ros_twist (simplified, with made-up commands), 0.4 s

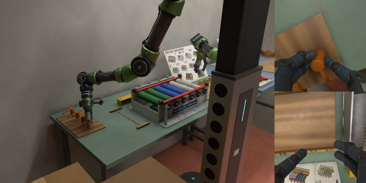R 363 -398 164, 0 0 -100, 0 100 0, 53, tips 0 -35 145, 12 35 147, -12 35 147. L 425 494 38, 1 0 -100, -87 50 0, 13, tips 0 14 144, 12 -15 146, -12 -16 146. Base. Camera -658 1058 719, 71 -59 -39, -64 -76 0

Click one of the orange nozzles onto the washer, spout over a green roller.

right_twist: {linear: {x: 0.000, y: 0.000, z: 0.000}, angular: {x: 0.00, y: 0.00, z: 0.00}}
right_gripper: {position: 0.053}
right_thumb: {thumb_x: 0.000, thumb_y: 0.000, thumb_z: 0.000}
right_index: {index_x: 0.000, index_y: 0.000, index_z: 0.000}
right_middle: {middle_x: 0.000, middle_y: 0.000, middle_z: 0.000}
left_twist: {linear: {x: 0.003, y: -0.017, z: 0.055}, angular: {x: 0.03, y: -0.05, z: 0.09}}
left_gripper: {position: 0.000}
left_thumb: {thumb_x: 0.000, thumb_y: 0.003, thumb_z: 0.003}
left_index: {index_x: 0.000, index_y: 0.000, index_z: 0.000}
left_middle: {middle_x: 0.000, middle_y: 0.000, middle_z: 0.000}
cmd_vel: {linear: {x: 0.000, y: 0.000}, angular: {z: 0.000}}
